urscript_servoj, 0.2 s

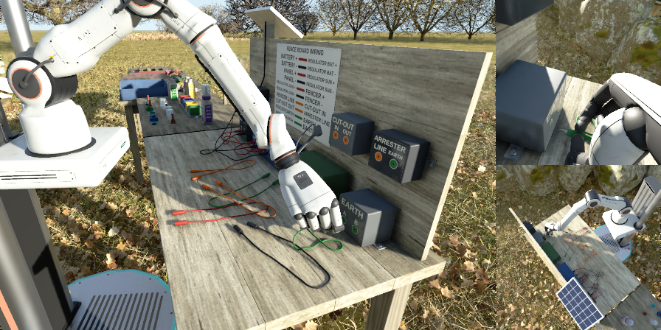R joints 9 51 92 102 -29 -18, 777 -182 27, 39 12 -91, 21 -98 -4, 0, tips 25 52 154, 26 78 156, 9 64 89, -15 61 79, -32 60 72. Torso joints 591. Base. Camera 520 -806 495, 6 91 -42, 100 -7 0
servoj([0.1531, 0.8955, 1.6121, 1.7854, -0.4988, -0.3229])
rq_move(255)
set_thumb([0.025, 0.052, 0.154])
set_index([0.026, 0.078, 0.156])
set_middle([0.009, 0.064, 0.089])
set_ring([-0.015, 0.061, 0.079])
set_little([-0.032, 0.060, 0.072])
set_torso([0.591])
set_base([0.000, 0.000, 0.0000])

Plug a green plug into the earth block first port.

servoj([0.1454, 0.9112, 1.5794, 1.8244, -0.5069, -0.3551])
rq_move(254)
set_thumb([0.027, 0.063, 0.149])
set_index([0.028, 0.068, 0.150])
set_ring([-0.015, 0.061, 0.078])
set_little([-0.031, 0.059, 0.072])
set_base([0.000, 0.000, 0.0003])
